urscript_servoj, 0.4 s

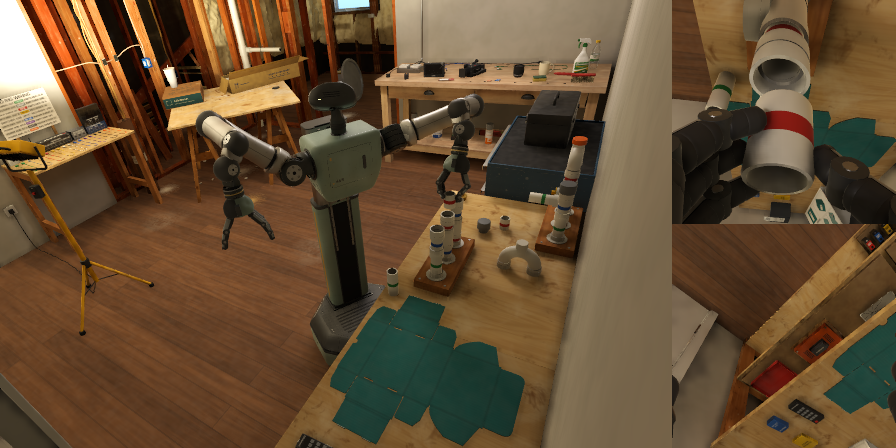R joints 11 136 -1 108 -74 42 31, 404 -498 401, 16 -1 -99, 14 99 1, 126, tips 0 -75 145, 23 74 147, 0 74 147, -23 74 147. L joints 131 69 -102 124 -74 26 9, 471 237 333, 25 -39 -89, 82 58 -2, 35, tips 0 24 144, 23 -19 145, 0 -29 147, -23 -20 146. Torso joints 710. Base. Camera 1491 -581 1102, -79 28 -55, 41 90 -13
servoj([0.1893, 2.3657, -0.0192, 1.8787, -1.2922, 0.7394, 0.5364]) # right
rq_move(0) # right
set_thumb([0.000, -0.075, 0.145]) # right
set_index([0.023, 0.074, 0.147]) # right
set_middle([0.000, 0.074, 0.147]) # right
set_ring([-0.023, 0.074, 0.147]) # right
servoj([2.2876, 1.2066, -1.7833, 2.1625, -1.2955, 0.4607, 0.1624]) # left
rq_move(184) # left
set_thumb([0.000, 0.024, 0.144]) # left
set_index([0.023, -0.019, 0.145]) # left
set_middle([0.000, -0.029, 0.147]) # left
set_ring([-0.023, -0.020, 0.146]) # left
set_torso([0.710])
set_base([0.000, 0.000, 0.0000])

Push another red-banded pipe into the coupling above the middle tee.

servoj([0.1911, 2.3651, -0.0203, 1.8793, -1.2924, 0.7388, 0.5360]) # right
servoj([2.2446, 1.2284, -1.7912, 2.1975, -1.2580, 0.4335, 0.1553]) # left
rq_move(213) # left
set_thumb([0.000, 0.002, 0.135]) # left
set_index([0.023, -0.012, 0.143]) # left
set_middle([0.000, -0.007, 0.141]) # left
set_ring([-0.023, -0.010, 0.143]) # left
set_base([0.000, 0.000, 0.0001])
